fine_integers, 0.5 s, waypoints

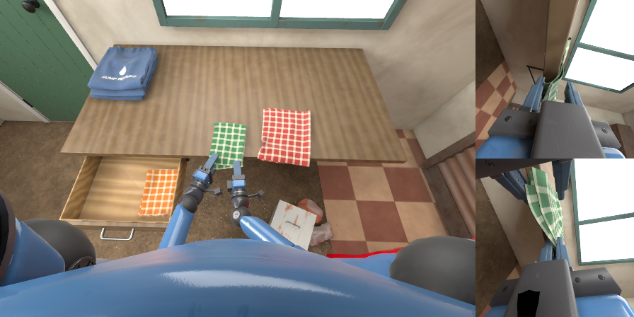R 488 23 804, 99 12 -9, 9 0 100, 10. L 510 117 800, 92 -38 -8, 9 -1 100, 44. Base. Camera 95 3 1595, 47 2 -88, 4 -100 0
48839,2294,80388,12216,13585,12551,1024,50960,11716,79991,14233,9826,8647,4421,0,0,0

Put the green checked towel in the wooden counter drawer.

48826,2293,80399,12217,13574,12561,578,50165,11923,80605,14241,9830,8645,2523,-3,0,0
